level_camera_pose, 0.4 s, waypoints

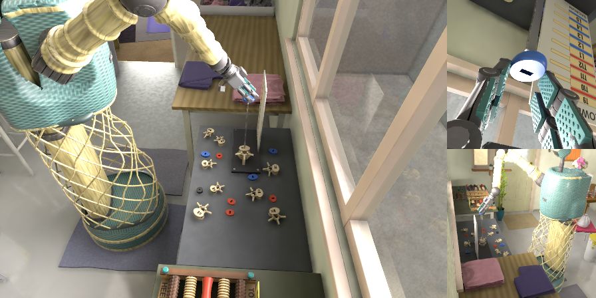R 120 740 1042, 63 77 9, -15 0 99, 37. Base. Camera 1171, 0 72 69, 100 0 0
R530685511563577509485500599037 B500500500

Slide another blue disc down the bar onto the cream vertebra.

R530724511563577510485500599033
